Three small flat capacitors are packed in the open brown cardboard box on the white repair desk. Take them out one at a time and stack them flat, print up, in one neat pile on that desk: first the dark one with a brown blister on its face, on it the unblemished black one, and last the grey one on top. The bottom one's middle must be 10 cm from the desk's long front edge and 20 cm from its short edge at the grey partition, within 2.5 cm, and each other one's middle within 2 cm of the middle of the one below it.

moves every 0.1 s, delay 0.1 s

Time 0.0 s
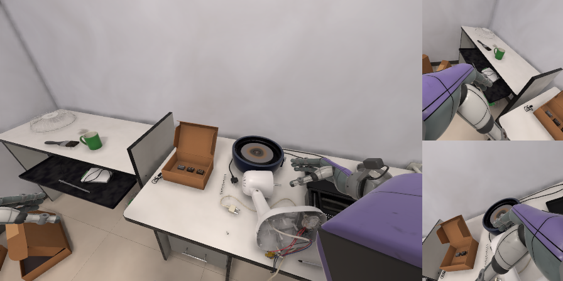C535 R562594344416545531541515590096t515488623i521606624m504606625r487607622e598589234 L401592313550565557581489443096t515512623i521394624m504394625r487393622e417600211

hold
Rm500498500
Ri498500500m500481499r500489501
Ri496500500m500456485r500458494
Ri495500500m502444462r502436467
Rm502458456r503448447
Ri498500500m502481468r502476456
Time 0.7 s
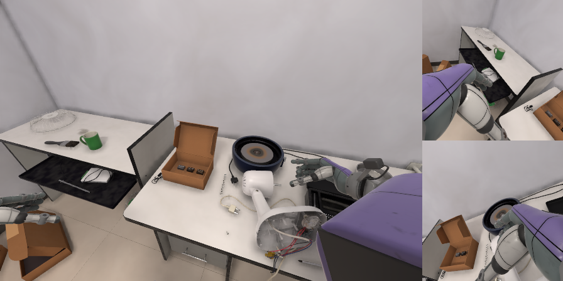C535 R562594344416545531541515590076t515488623i517605624m505553600r488551604e598589234 L401592313550565557581489443096t515512623i521394624m504394625r487393622e417600211

Rr501496478
Rm500499494r500499493
Ri500499500m500500495r500500495
R495500503499500499500t500506501i499494501r500501496
R486500507497499498500t500511501i499489501
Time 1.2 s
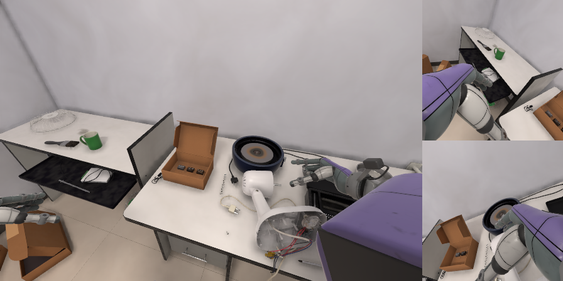C535 R561594345416545531541515590069t515489623i515603624m506543575r490540567e598589235 L401592313550565557581489443096t515512623i521394624m504394625r487393622e417600211

R473499513495497495500t500512501i500485501
R462498517493497493500t500513500i500486500
R453494519490497490500t500513500i500487500
R450491518489498488500t500513500i500488500
R449486516489498486500t500512500i500494500
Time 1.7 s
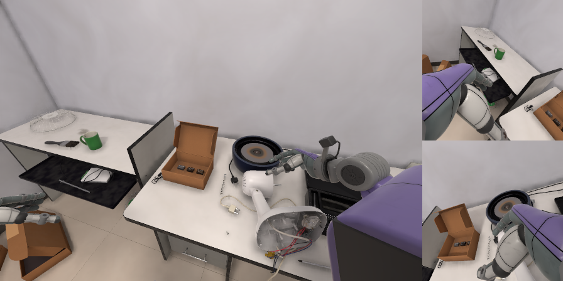C535 R544593352421558520539522589041t515507624i515583625m506543574r490540566e600588251 L401592313550565557581489443096t515512623i521394624m504394625r487393622e417600211

R451484513489499486500t500505500i500495500
R456482510490499486500t500503500e496460574
R466484506491500488500t500502500e491461561
R472485504492501489500t500507499i501492499m500500499r500500499e482471551
R472483503493501488500t500502500i500499500m500500501r500500501
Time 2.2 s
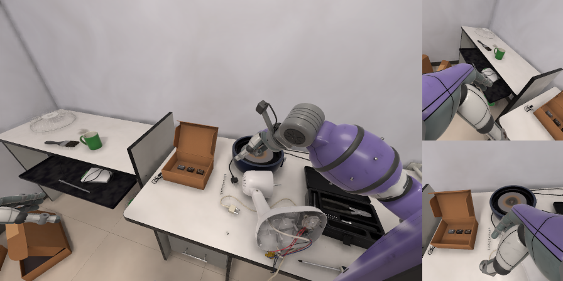C535 R522586357438578507545528585029t515516624i515577625m506543574r490540566e600571288 L401592313550565557581489443096t515512623i521394624m504394625r487393622e417600211

R469481503493500488500r500500501
R466479503492500487500m500500501r500500501
R464476502492500485500e444480545
R464474501492500484500e452459542
R468474502493500484500e463441535
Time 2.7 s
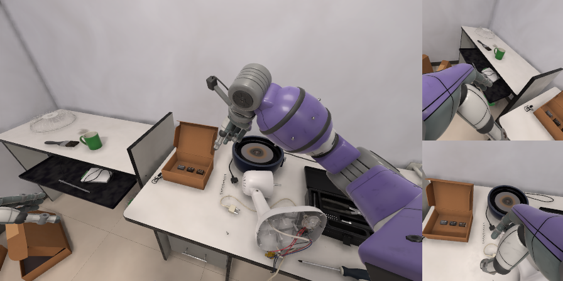C535 R504574358462592494554527580027t515518624i515576625m506543575r490540567e571559317 L401592313550565557581489443096t515512623i521394624m504394625r487393622e417600211

R472476503494500485500e470435526
R473475505495500484500e465432519
R471475507495499483500e457436512
R471476514497498483500e451446505
R472480521499495483500e445457501
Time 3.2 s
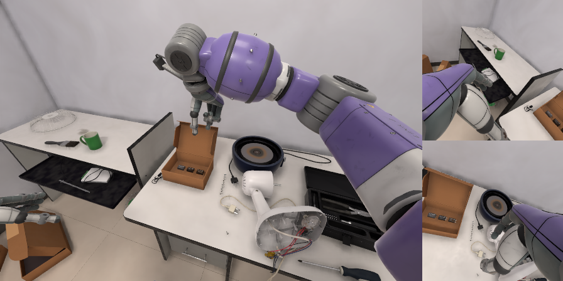C535 R492563360488598485560519578027t515518624i515576625m506543575r490540567e555533326 L401592313550565557581489443096t515512623i521394624m504394625r487393622e417600211

R478490532502491487500e457469496
R485500542505488491500e470478494
R493510550508486496500e484492497
R498520549509485501500
R502522544508486504500
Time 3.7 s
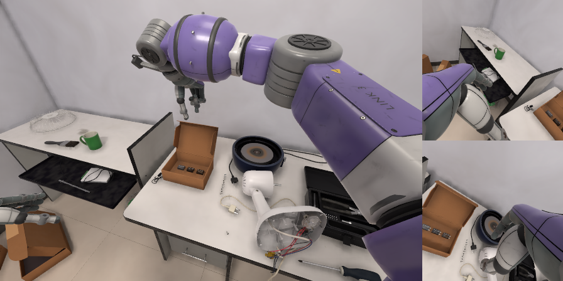C535 R484562380508599492547504588027t515518624i515576625m506543575r490540567e535517324 L401592313550565557581489443096t515512623i521394624m504394625r487393622e417600211

R503521538507488505500
R503519529506490505500
R502515519504493504500
R502508510502496503500
hold
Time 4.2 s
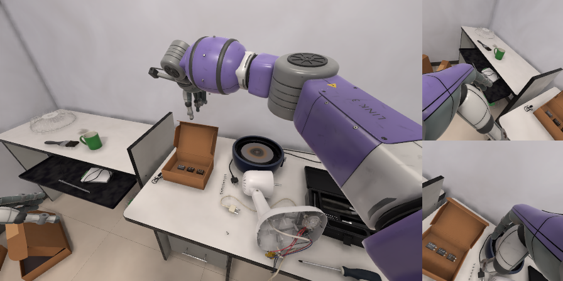C535 R485570396502600501531498595027t515518624i515576625m506543575r490540567e537524326 L401591313550565557581489443096t515512623i521394624m504394625r487393622e417600211

R500501501
hold
hold
R499505500e501508501 L500504500
R500511500e501518504 L500510500499500500500e500507499
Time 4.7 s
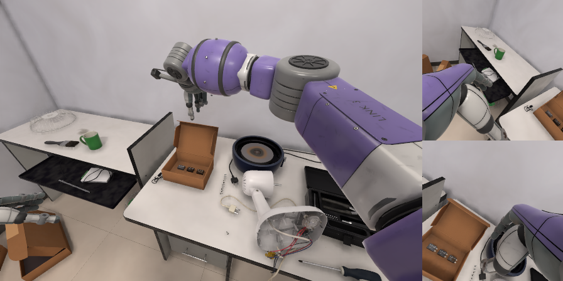C535 R485570397501600502530498595027t515518624i515576625m506543575r490540567e538524326 L401592313550565557581489443096t515512623i521394624m504394625r487393622e417600211

R500518500499500499500e503527507 L500515500e498514500
R500520500e504532509 L500518500e496520501
R500522500e505535510 L500520500500500499500e496524501
R500524500500500500500e504537509 L500523500e497526501
R500526500e503538508 L500526500e498526499
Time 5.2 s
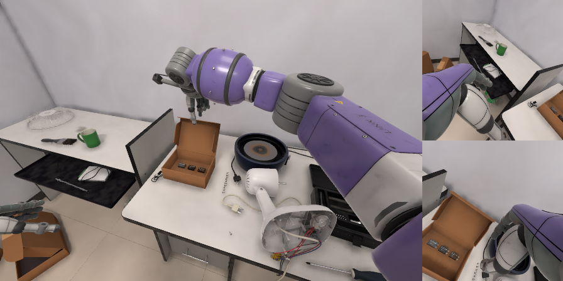C535 R488573392502600501530499595027t515518624i515576625m506543575r490540567e542530325 L404593308550565557581487443096t515512623i521394624m504394625r487393622e419599206

R500524500e502536507 L500525500e498525499
R500521500e502532506 L500521500e497524501
R500520500e501531505 L500521500e497524501
R500521500e501532505 L500521500e498524501
R500519500e500529504 L500518500e497522501
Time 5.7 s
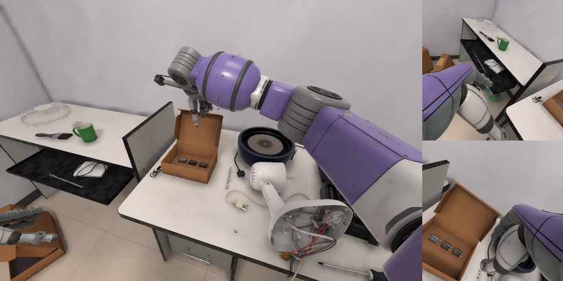C535 R490572387501600501530499595027t515518624i515576625m506543575r490540567e546535323 L406593303550565557581487443096t515512623i521394624m504394625r487393622e420599201

R500520500e500528503 L500519500e498522500
R500519500e500528503 L500520500e498521500
R500520500e500528503 L500521500e499521500
R500519500e500527502 L500519500e499521500
R500519500e500526502 L500518500e499520500
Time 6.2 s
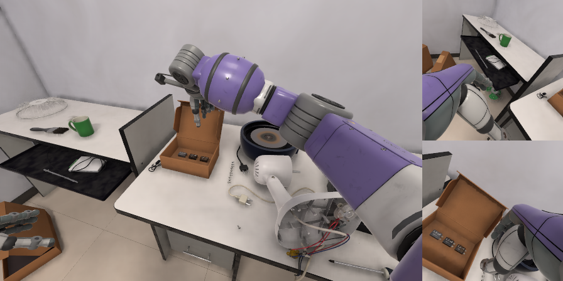C535 R492570384501600501530498595027t515518624i515576625m506543575r490540567e548540322 L408591300550565557581487443096t515512623i521394624m504394625r487393622e420600199

R500521500e500527502 L500520500e499520499
R500519500e500526502 L500520500e499520499
R500520500e500527502 L500521500e499520499
R500520500501500500500e499527502 L500521501e500520499
R499520500e499526502 L500519501e500519499
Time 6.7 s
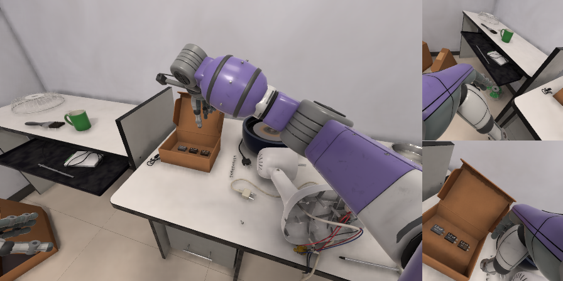C535 R493570382501600502530498595027t515518624i515576625m506543575r490540567e548544321 L409591298550565557581487443096t515512623i521394624m504394625r487393622e421600196

R500519500e499525502 L500519500501500501500e500519499
R500520500e498526502 L500519500e499520499
R500520500e498528502 L500520500500500500500e499520500
R500521500e497529502 L500521500e499520500
R500522500e497530502 L500522500e499521499
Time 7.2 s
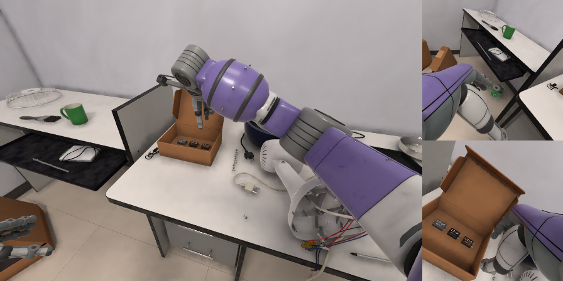C535 R494570380501600502530498595027t515518624i515576625m506543575r490540567e549545320 L410591296550565557581488443096t515512623i521394624m504394625r487393622e422599194

R499521500e497530502 L500521500e498521499
R499519500e496530502 L500519500e497521500
R500516500500500500500e495529503 L500516500e496520501
R500511500e495524502 L500511500e496515501
R501499500 L500500500
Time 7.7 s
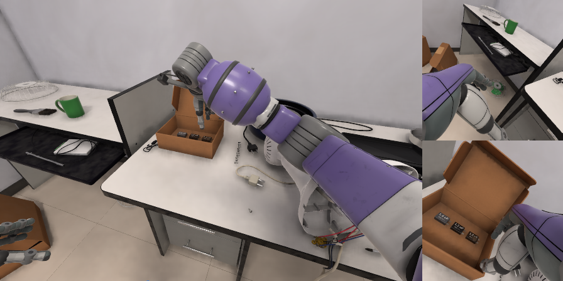C535 R495569377501600502530498595027t515518624i515576625m506543575r490540567e548550319 L411588294550565557581489443096t515512623i521394624m504394625r487393622e422599192

hold
hold
hold
hold
hold
Re505493502
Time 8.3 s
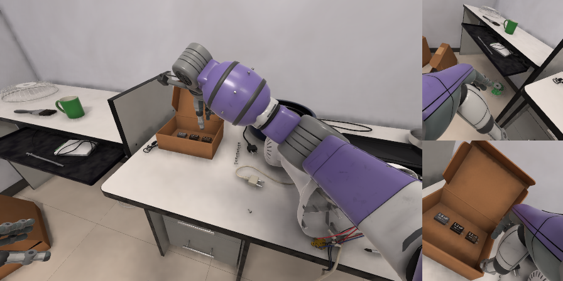C535 R495569378501600502530498595027t515518624i515576625m506543575r490540567e548550319 L411590294550565557581488443096t515512623i521394624m504394625r487393622e422599192

Re510483504
R500500500e512476504
Re511474503
Re510474502
Re510473501
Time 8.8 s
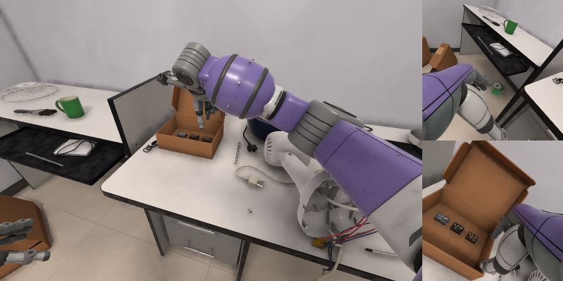C535 R495569378502600502530497595027t515518624i515576625m506543575r490540567e552541320 L411590294550565557581488443096t515512623i521394624m504394625r487393622e421599192

Re508473500
Re506473499
Re503474499
Re502475498
Re500471497
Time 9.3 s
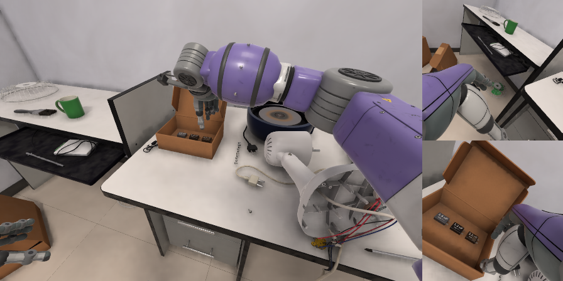C535 R495569378501600502530498595027t515518624i515576625m506543575r490540567e555527321 L411590294550565557581488443096t515512623i521394624m504394625r487393622e422599192

Re498471496 Le501500500
Re496471495
Re496473494
Re493472493
Re493478494
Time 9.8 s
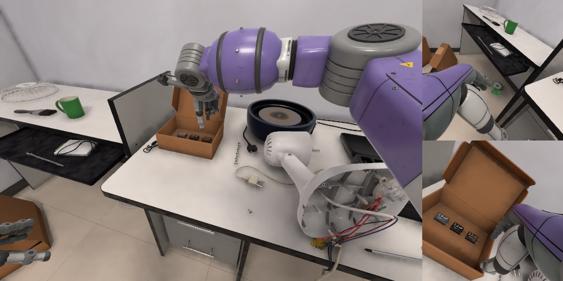C535 R495569378501600502530498595027t515518624i515576625m506543575r490540567e554512318 L411590294550565557581488443096t515512623i521394624m504394625r487393622e422599192

hold
hold
hold
hold
R499507505
R499516511e495515505
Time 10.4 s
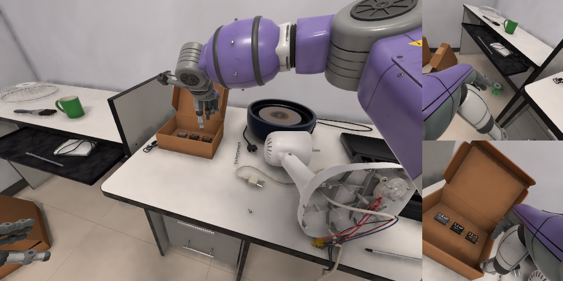C535 R495569378501600502530498595027t515518624i515576625m506543575r490540567e553507317 L411590294550565557581488443096t515512623i521394624m504394625r487393622e422599192

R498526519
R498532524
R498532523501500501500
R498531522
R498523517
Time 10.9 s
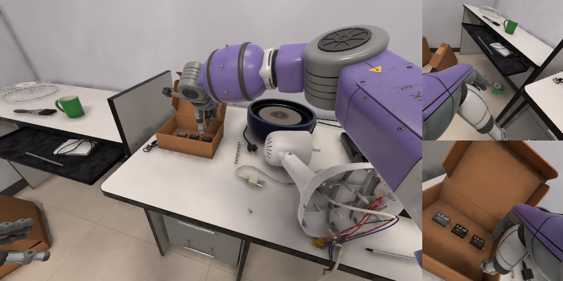C535 R494581387501600502530498595027t515518624i515576625m506543575r490540567e547516320 L411589294550565557581488443096t515512623i521394624m504394625r487393622e422599192

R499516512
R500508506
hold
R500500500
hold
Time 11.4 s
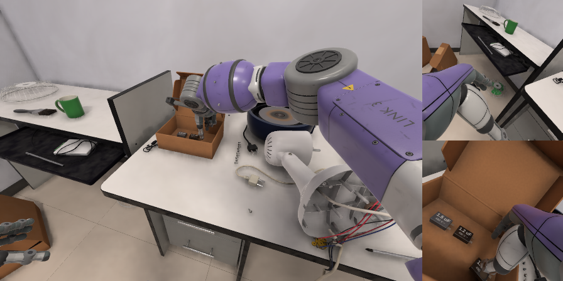C535 R494589392501600502530498595027t515518624i515576625m506543575r490540567e543522321 L411589294550565557581488443096t515512623i521394624m504394625r487393622e422599192

R500500500500501499500t500497500i500503500
R500502499500501498500t500492500i500508500
R500503498499502496500t500486500i500514500
R501504498498503495500t500484500i500516500
R502504498497503494500
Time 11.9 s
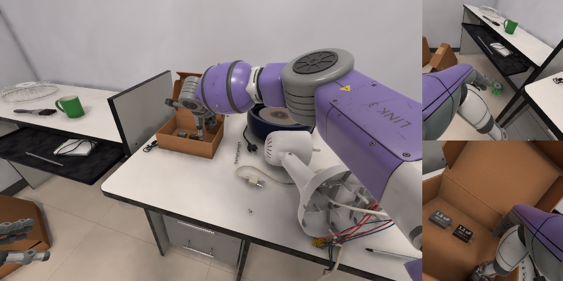C535 R494589392503600502532497595038t515511624i515583625m506543575r490540567e541523320 L411589294550565557581488443096t515512623i521394624m504394625r487393622e422599192

R502505497497502494500
R501504497498502494500
R501504498498503494500
R501504498498503494500
R501505497497503494500
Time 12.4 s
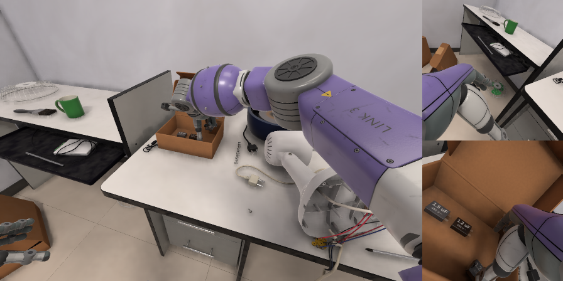C535 R495591391514599497536498593055t515499624i515595625m506543575r490540567e535525320 L411589294550565557581488443096t515512623i521394624m504394625r487393622e422599192

R502504497497503494500
R501504498498502494500
R501503498499502495500
R500502499
R500501500
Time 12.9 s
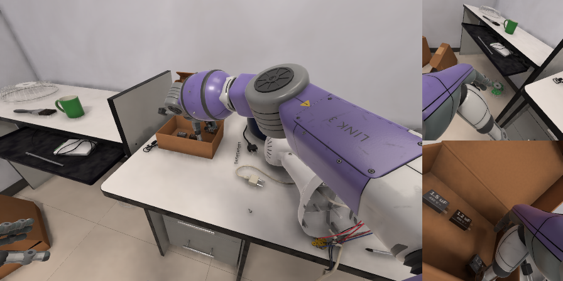C535 R496593389524597492541498591055t515499624i515595625m506543575r490540567e527528319 L411589294550565557581488443096t515512623i521394624m504394625r487393622e422599192

R500503500
R500506500
R500509500
R500510500
R500509500
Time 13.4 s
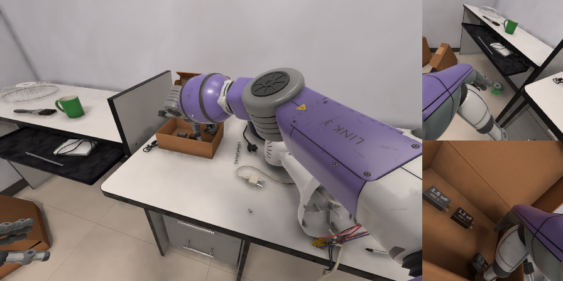C535 R496596389524597492541498591055t515499624i515595625m506543575r490540567e527530319 L411589294550565557581488443096t515512623i521394624m504394625r487393622e422599192

R500507500e495501499
R500504500e497499499
hold
hold
R500501500t500503500i500497500
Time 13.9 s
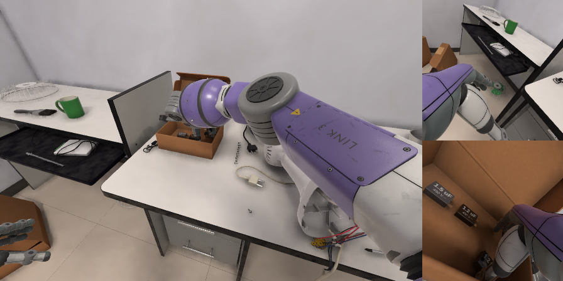C535 R496599389524597492541498591055t515499624i515595625m506543575r490540567e526531318 L411590294550565557581488443096t515512623i521394624m504394625r487393622e422599192

Rt500505500i500495500
Ri500495500
Rt501506500i500495500
Rt501506500i500495500
Rt501506500i500495500
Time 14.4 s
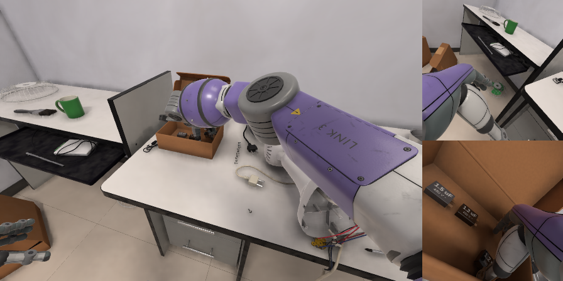C535 R496599389524597491541498591048t514502624i515587625m506543575r490540567e526531318 L411590294550565557581488443096t515512623i521394624m504394625r487393622e422599192

Rt501506500i500495500
Rt501507500i500495500
Ri500495500
Rt501506501i500495500
Rt501506501i500495500
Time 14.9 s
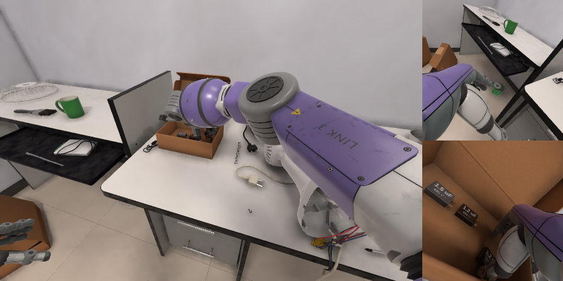C535 R496599389524597491541498591040t514507624i515580625m506543575r490540567e526531319 L411590294550565557581488443096t515512623i521394624m504394625r487393622e422599192

Ri500495500
R501501501500500499500t501504500i500495500
Ri500495500
R500502500t501504500i500495500
Rt501505500i500495500
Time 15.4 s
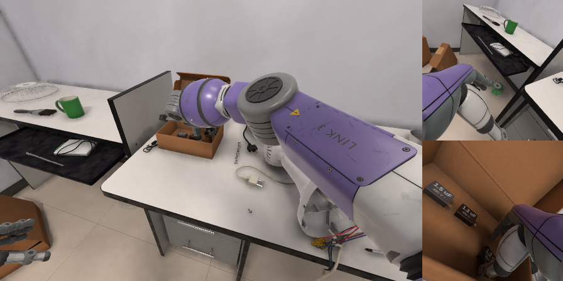C535 R496599389525597491541498591034t514510624i515573625m506543575r490540567e525531318 L411590294550565557581488443096t515512623i521394624m504394625r487393622e422599192

Rt501505500i500495500
Rt501506500i500495500
Ri500495500
Rt501506500i500495500
Rt501506500i500495500
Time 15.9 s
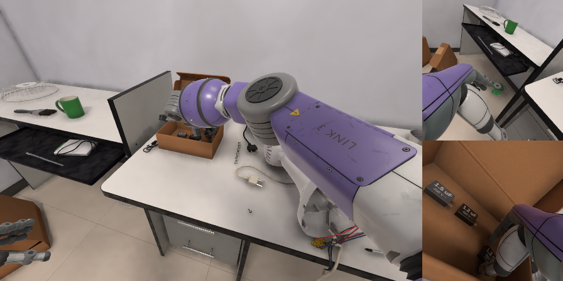C535 R496599389525597491541498591028t514512624i516566626m506543575r490540567e525531318 L411590294550565557581488443096t515512623i521394624m504394625r487393622e422599192

Rt501507500i500495500
Ri500495500
Rt501507500i500494500
Rt501507500i500494500
Rt501507500i501493500
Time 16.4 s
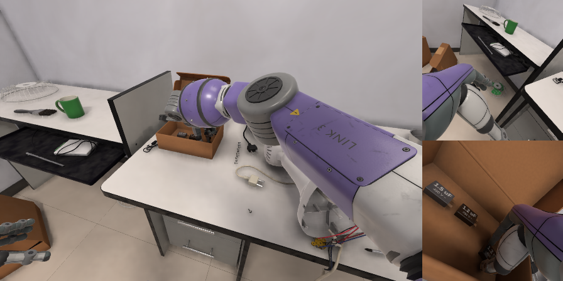C535 R496599389525597491541498591019t514517625i516559626m506543575r490540567e525531318 L411590294550565557581488443096t515512623i521394624m504394625r487393622e422599192

Rt501507500i501493500
Rt501506499i501494498
Rt502513497i502487494m500500497r500500497
R500502500t503521495i504481491
Rt503524494i504480490m500500497r500500497
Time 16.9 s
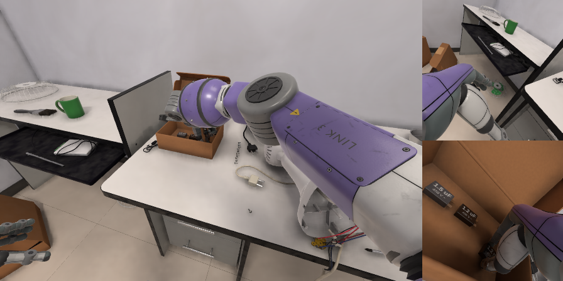C535 R496599389525596491541498591014t514520624i516555626m506543573r490540565e525531318 L411590294550565557581488443096t515512623i521394624m504394625r487393622e422599192

Rt503524494i502479491m500500497r500500497
Rt507524494m500500497r500500497
Rt509523495i502481492m500500497r500500497
Rm500500497r500500497
R500500500
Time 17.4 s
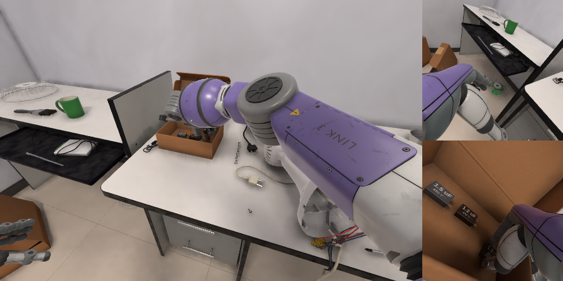C535 R496599389525597492541497591013t513521624i516554626m506543569r490540560e525531318 L411590294550565557581488443096t515512623i521394624m504394625r487393622e422599192

R498495500t505524494m500500497r500501497
R496488501t505521495i503483493m500500497
R493478502t503515497i502489496r500501498
R492471501t503513498i502491497m500501498r500501499
R491463497m500501498r500501499
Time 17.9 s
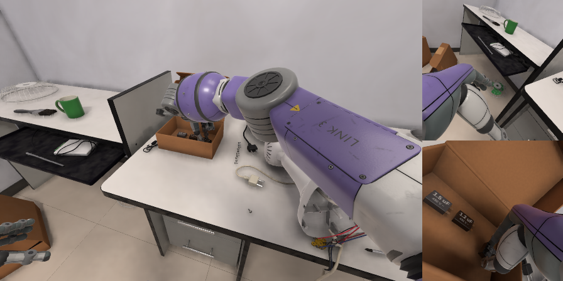C535 R494591390525596491541498591014t515521625i516555626m506544564r490542557e524528318 L411590294550565557581488443096t515512623i521394624m504394625r487393622e422599192

R489458491t502513498r500501499
R483467477500498500500m500501499r500501499e505472498
R477479464500496500500e508473498
R474493455500495500500t501514497i501487495e506480498 Le501500499
R474506455499495500500t502517496i502485494e500489497
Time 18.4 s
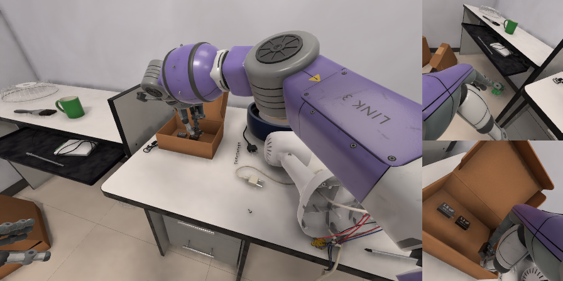C535 R485577379525597493537497593015t515521625i517556626m506545563r490543556e526517317 L411590294550565557581488443096t515512623i521394624m504394625r487393622e422599192

R474518456499495500500t502519496i503483494
R475525459499495500500t502521495i503481492
R480528465499496500500t502518496i502483493
R485526472499497500500t502511498i500489496
R488521480t503512498
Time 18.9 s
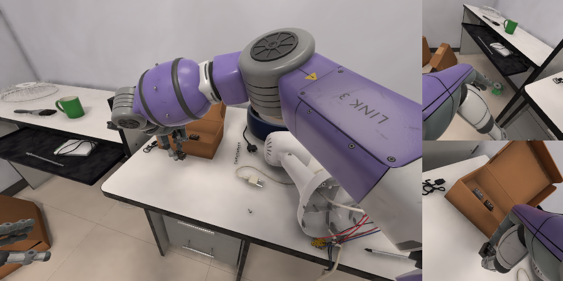C535 R474587358526597495529497596014t514521625i516555626m506545563r490543556e524516316 L411590294550565557581488443096t515512623i521394624m504394625r487393622e422599192

R492515487500499500500
R496508494t502512498
hold
R500500500
hold
R500500499
